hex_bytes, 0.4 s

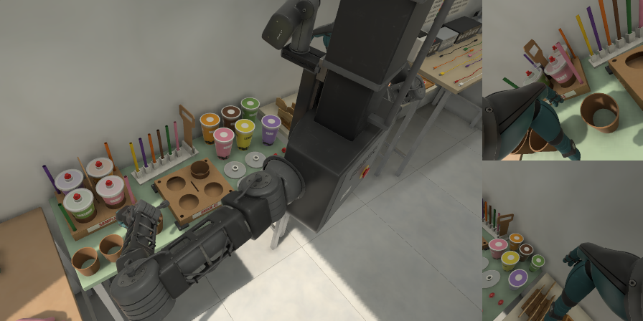R 332 676 1183, 0 100 0, -75 0 66, 96, tips 15 -12 123, 21 106 124, 4 106 125, -13 107 122. L -309 1046 617, -1 100 0, 80 1 -60, 95, tips 15 8 124, 24 -102 126, 6 -102 125, -10 -40 66. Base. Camera 1151, 4 74 67, 100 -6 0

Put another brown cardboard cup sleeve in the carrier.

8008008008008008000008008008008008008008008008008008008008757F67FC800800800050800800800800800800800800800800800800800800800
